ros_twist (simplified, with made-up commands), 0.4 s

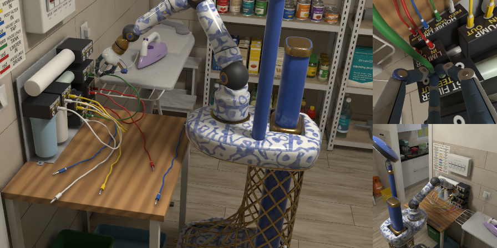R 659 -143 222, 60 0 -80, 68 52 51, 1, tips 0 -10 144, 10 3 144, -5 1 143. Base. Camera -39 1747 1075, 14 -87 -48, -98 -18 4

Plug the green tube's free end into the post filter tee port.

twist: {linear: {x: -0.006, y: 0.001, z: -0.001}, angular: {x: 0.00, y: 0.00, z: 0.00}}
gripper: {position: 0.016}
thumb: {thumb_x: 0.000, thumb_y: 0.000, thumb_z: 0.000}
index: {index_x: 0.000, index_y: 0.000, index_z: 0.000}
middle: {middle_x: -0.001, middle_y: 0.001, middle_z: 0.002}
cmd_vel: {linear: {x: 0.000, y: 0.000}, angular: {z: 0.000}}
